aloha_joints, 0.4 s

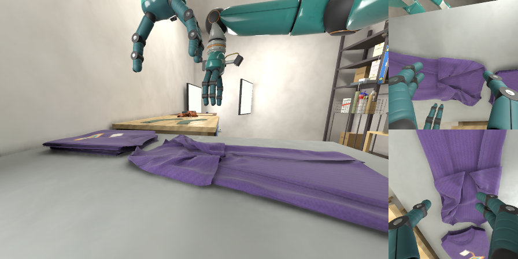R joints 116 80 -72 89 104 -99 -88, 541 -316 185, -1 1 -100, -58 81 1, 86, tips 0 -52 146, 12 51 147, -12 51 147. L joints 146 19 -86 59 -53 101 112, 444 -119 259, -14 6 -99, 76 65 -6, 115, tips 0 67 145, 12 -65 146, -12 -65 147. Torso joints 386. Base. Head -28 10. Camera 178 -44 167, 87 -46 -17, -47 -88 0
[2.554, 0.339, -1.499, 1.024, -0.927, 1.766, 1.954, 0.91, 0.000, 0.067, 0.145, 0.012, -0.065, 0.146, -0.012, -0.065, 0.147, 2.016, 1.398, -1.260, 1.562, 1.809, -1.733, -1.544, 0.68, 0.000, -0.052, 0.146, 0.012, 0.051, 0.147, -0.012, 0.051, 0.147, 0.386, 0.000, 0.000, 0.000, -0.489, 0.176]

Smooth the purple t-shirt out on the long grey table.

[2.554, 0.339, -1.499, 1.024, -0.928, 1.766, 1.954, 0.91, 0.000, 0.067, 0.145, 0.012, -0.065, 0.146, -0.012, -0.065, 0.147, 2.009, 1.475, -1.238, 1.596, 1.819, -1.764, -1.636, 0.76, 0.000, -0.057, 0.146, 0.012, 0.056, 0.147, -0.012, 0.056, 0.147, 0.386, 0.000, 0.000, 0.000, -0.487, 0.176]
